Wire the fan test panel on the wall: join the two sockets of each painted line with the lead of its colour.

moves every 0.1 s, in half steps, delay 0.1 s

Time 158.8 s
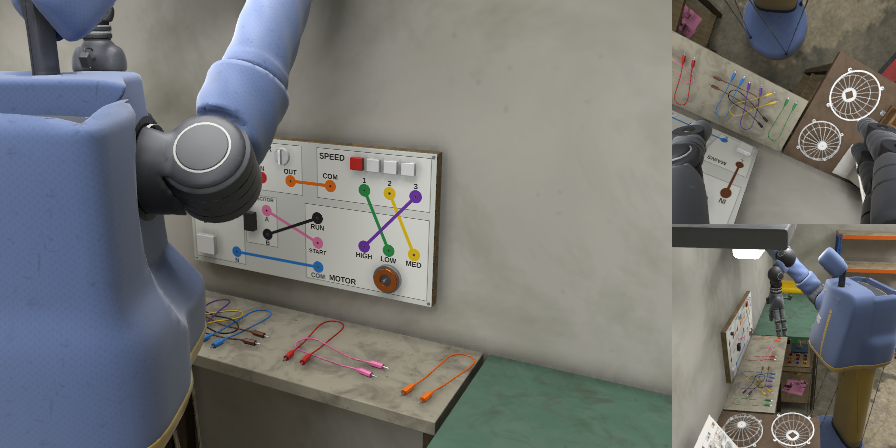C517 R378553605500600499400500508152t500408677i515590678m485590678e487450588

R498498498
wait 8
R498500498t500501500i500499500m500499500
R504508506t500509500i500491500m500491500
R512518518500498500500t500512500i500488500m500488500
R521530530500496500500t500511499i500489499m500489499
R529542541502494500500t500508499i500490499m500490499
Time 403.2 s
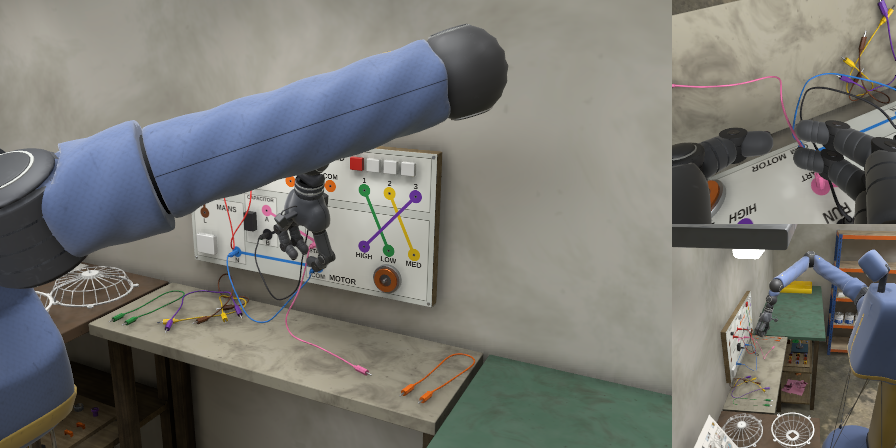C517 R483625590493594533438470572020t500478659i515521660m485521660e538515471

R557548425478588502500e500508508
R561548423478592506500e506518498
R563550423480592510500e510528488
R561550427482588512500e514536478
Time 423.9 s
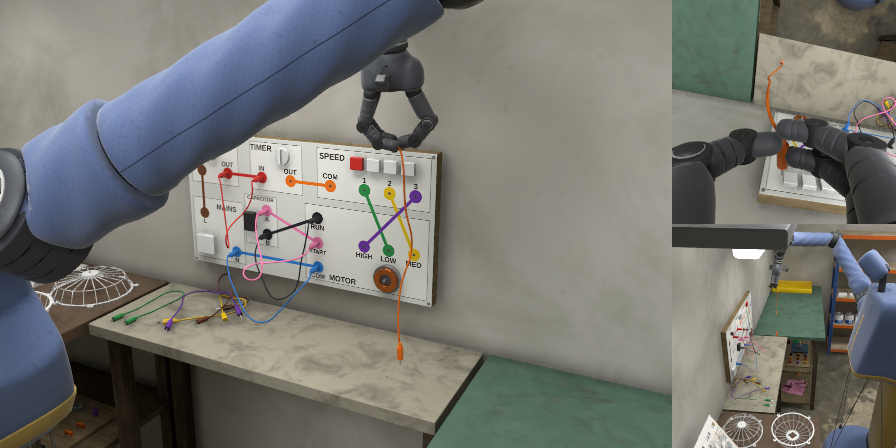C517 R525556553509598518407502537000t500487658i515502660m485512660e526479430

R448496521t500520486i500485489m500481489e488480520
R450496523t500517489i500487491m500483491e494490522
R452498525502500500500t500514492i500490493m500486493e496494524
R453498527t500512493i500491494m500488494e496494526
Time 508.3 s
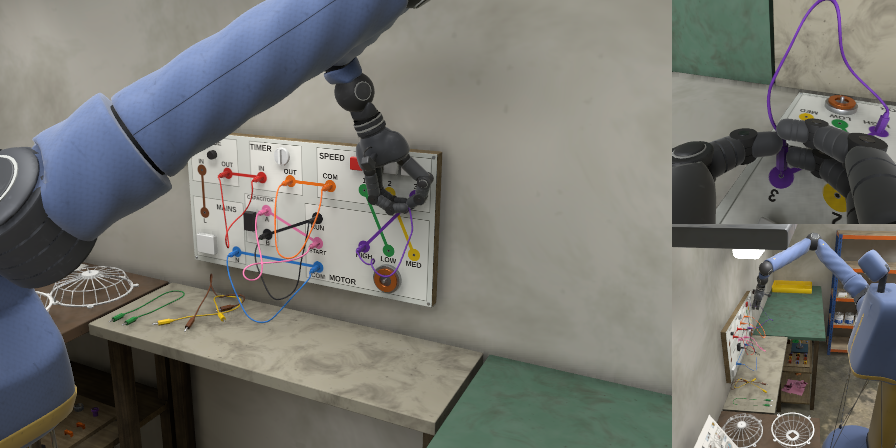C517 R536593582542591507419533549000t500487659i515502660m485513661e520480477

Rt500512492
Rt500515491i500489493m500484492
Rt500517489i500488491m500482490
Rt500519487i500486490m500481489
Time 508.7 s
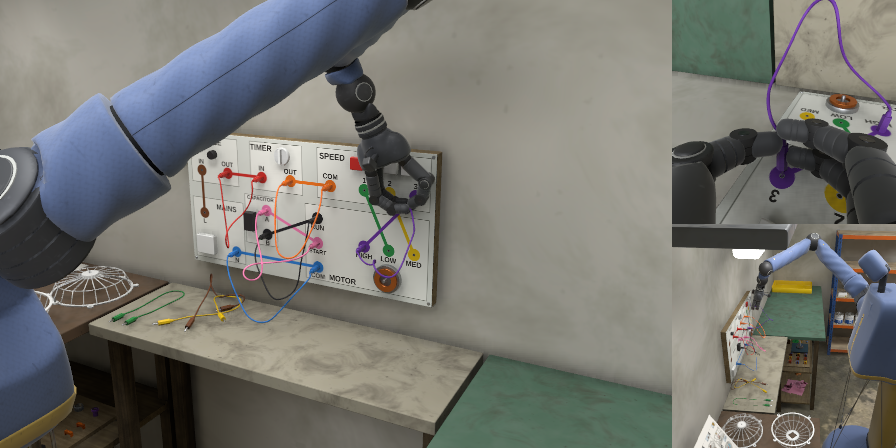C517 R536594583542591507419533549000t500487659i515502660m485513661e520481477

Rt500522484i500484488m500478487
R496490504t500524482i500482486m500477485
R492482504e494492504
R492480506
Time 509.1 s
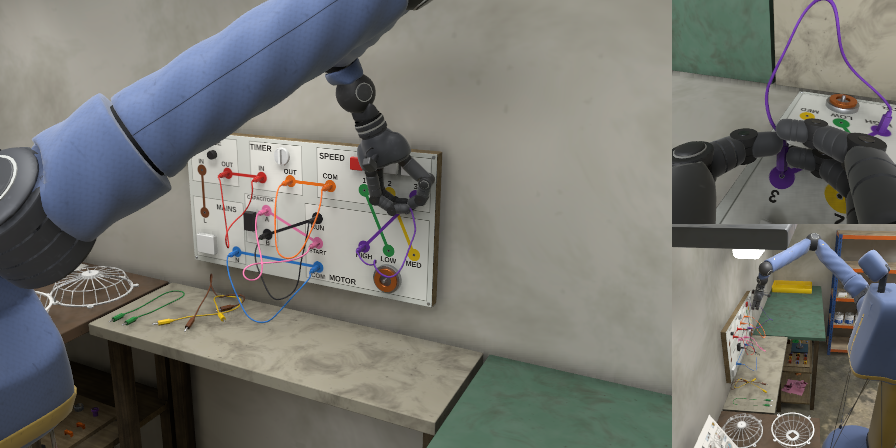C517 R536593583542591507419533549000t500487659i515501660m485513661e520480477

R494482508m500477486
R498484512
R500486514
R502488518t500524482m500476485
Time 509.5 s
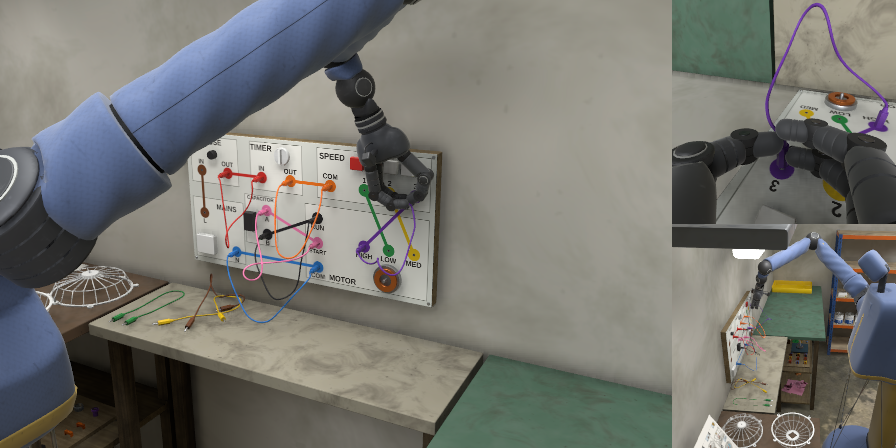C517 R536592584541591507419533549000t500488659i515501660m485513662e519479478

R504490520
R502492516
hold
hold
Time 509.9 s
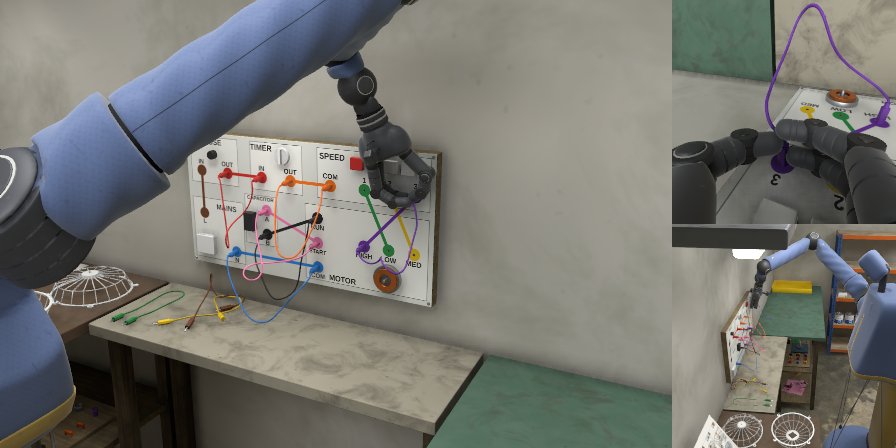C517 R537591585541591506419533549000t500488659i515501660m485513662e519479479

R498494506t500523483i500483488m500476485
R498496500t500514489i500494493m500485490
R496498498t500499497i500510498m500499495
Rt500491501i500519501m500507498
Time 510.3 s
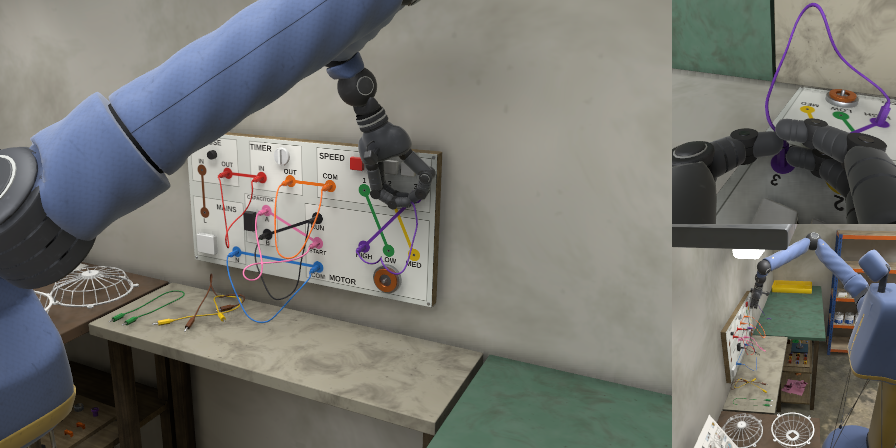C517 R537591585541591507419533549000t500487659i515501659m485513662e519479479

Rt500490501i500519502m500508499
R494492498t500491501m500508500
R486484488t500496500i500504501m500503501
R476474476t500500499m500501500
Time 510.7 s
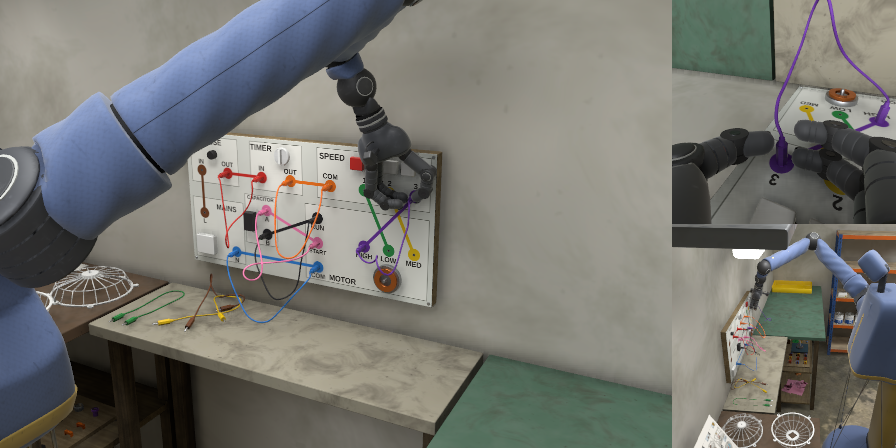C517 R537591585542591507419533549020t500478659i515520660m485520660e519479478

R465472455i500499500e503486466
R455478439500498502500t500501500m500499500e505486454
R447482437498496508500e511494446
R441486443496490514500e517504446
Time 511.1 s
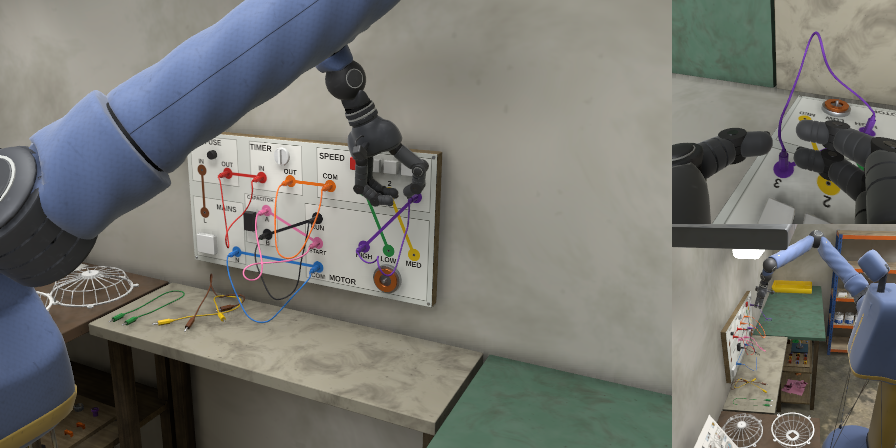C517 R530586576541591508419533549021t500477658i515521660m485521660e519475470

R433488455494482522500e519510446
R421490462491476528500e519514450
R403488462487468534500e517514456
R387488464483458538500e513512470
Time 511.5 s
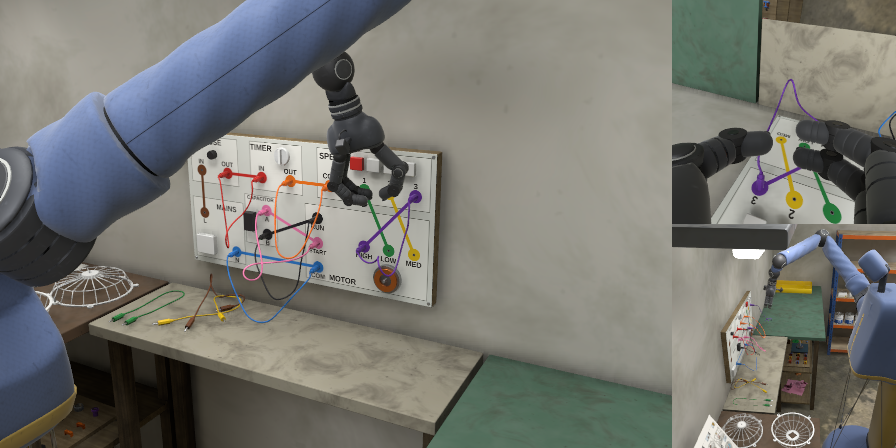C517 R515584565527596509410522537020t500477658i515521660m485520660e522476458

R374494480481444534500e504506502
R370504500484430524500e491496536
R370514524488420514500e479488566
R371522540494414506500e470486583
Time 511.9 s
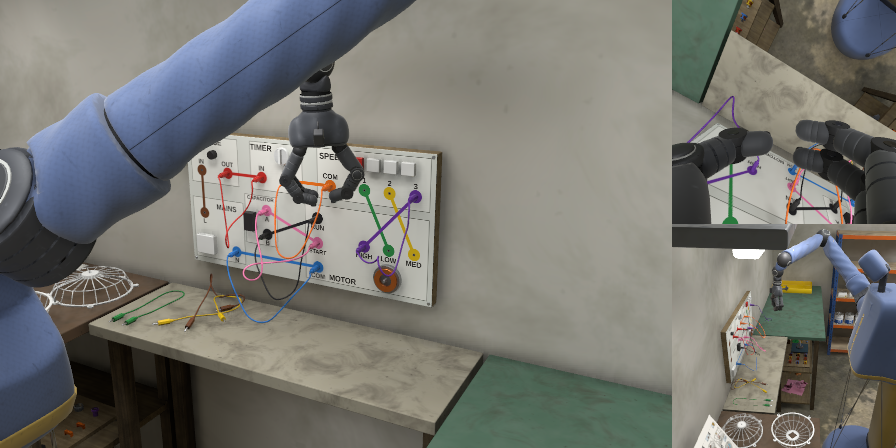C517 R489584560503600503400504495020t500478658i515521660m485520660e522475458

R371526548496412504500e466486591
R373528548498412502500e460488595
R375528548500412502500e454490595
R375528548500412502500e450492595
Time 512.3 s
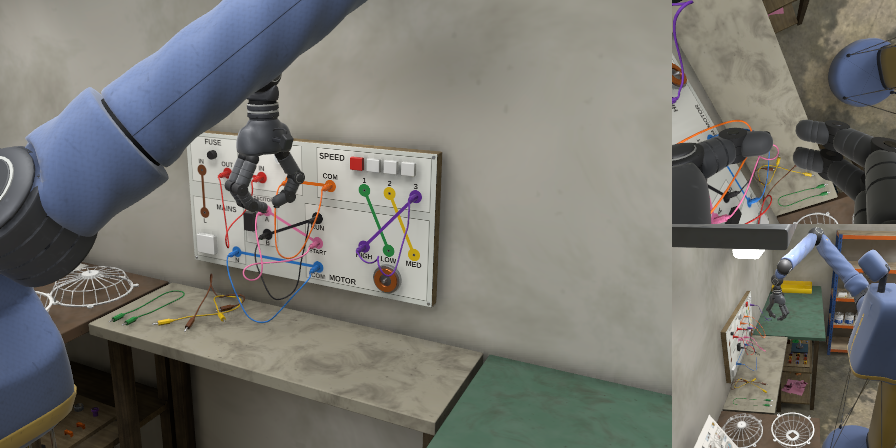C517 R462590569501600500424500435020t500478658i515521660m485520660e512470479

R373528548500412502500e442494599
R373530550500412502500e436496599
R377538550500416502500e434504599
R383548552502420502500e432512599
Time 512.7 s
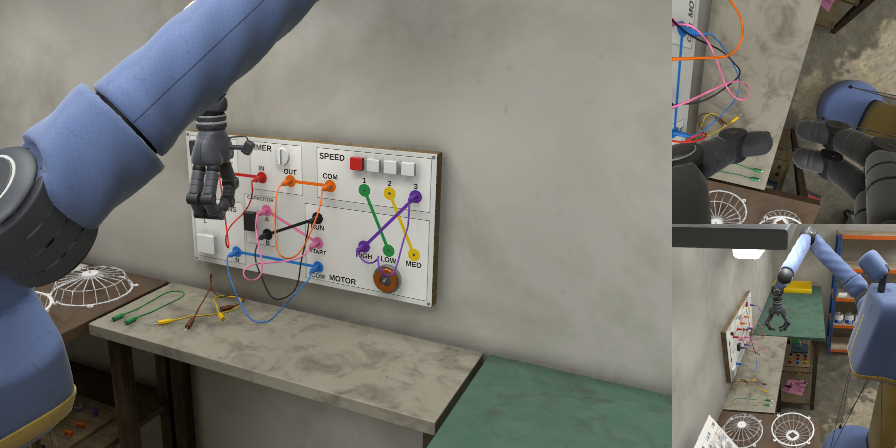C517 R435596580501600499481499402020t500477658i515521660m485520660e497467501

R393562554502430502500e434526601
R401574554500438502500e434538603
R405582554500442502500e432546601
R407586554502446502500e428550597
